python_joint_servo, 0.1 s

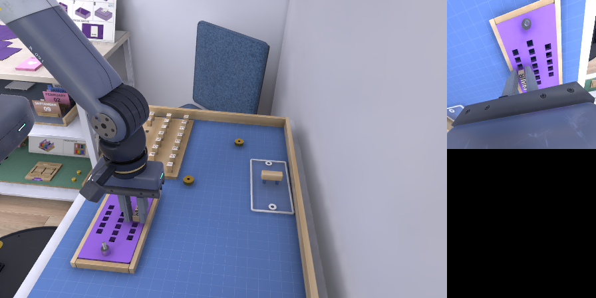R joints 14 51 87 0 42 -104, 512 -114 48, 0 0 -100, -100 -1 0, 18. Torso joints 538. Base. Camera 689 -509 518, -4 80 -60, 100 8 5
arm.servo_j([0.247, 0.899, 1.519, -0.003, 0.725, -1.822])
arm.gripper.move(0.018)
torso.move(0.538)
base.move(0.000, 0.000, 0.000)

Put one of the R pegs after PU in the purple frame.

arm.servo_j([0.247, 0.900, 1.519, -0.003, 0.724, -1.822])
arm.gripper.move(0.027)
